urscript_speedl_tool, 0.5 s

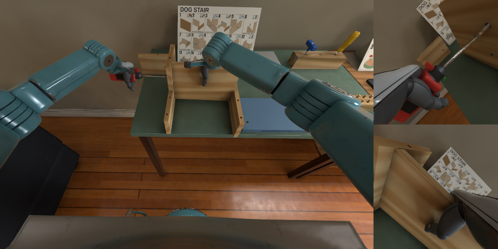R 76 431 522, 0 100 2, 5 -2 100, 11, tips 16 23 124, 21 49 125, 5 50 125. L -245 468 531, 0 100 -5, -8 -5 -100, 0, tips 20 -24 126, 20 -37 102, 5 -34 91. Base. Camera 1366, 0 83 56, 100 0 0

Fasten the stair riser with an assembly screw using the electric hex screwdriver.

speedl(in_tool([0.000, 0.000, 0.000, 0.00, 0.00, 0.00]), a=5) # right
rq_move(255) # right
set_thumb([0.000, 0.000, 0.000]) # right
set_index([0.000, 0.000, 0.000]) # right
set_middle([0.000, 0.000, 0.000]) # right
speedl(in_tool([0.007, 0.000, 0.000, 0.00, 0.00, 0.00]), a=5) # left
rq_move(255) # left
set_thumb([0.000, 0.000, 0.000]) # left
set_index([0.000, 0.000, 0.000]) # left
set_middle([0.000, 0.000, 0.000]) # left
set_base([0.000, 0.000, 0.000])
